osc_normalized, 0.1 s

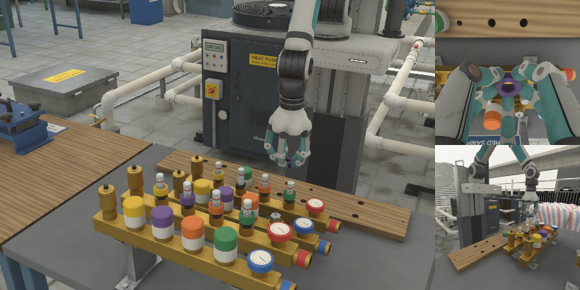R 582 73 173, 0 1 -100, 80 60 0, 28, tips 0 -21 147, 21 -6 147, 14 18 147, -13 18 147, -20 -6 146. Base. Camera 1520 390 712, -78 -43 -45, -49 87 0

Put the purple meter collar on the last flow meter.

[0.064, -0.122, 0.025, 0.000, 0.000, 0.000, 0.84, 0.000, 0.000, 0.000, 0.000, 0.000, 0.000, 0.000, 0.000, 0.000, 0.000, 0.000, 0.000, 0.000, 0.000, 0.000, 0.000, 0.000, 0.000]
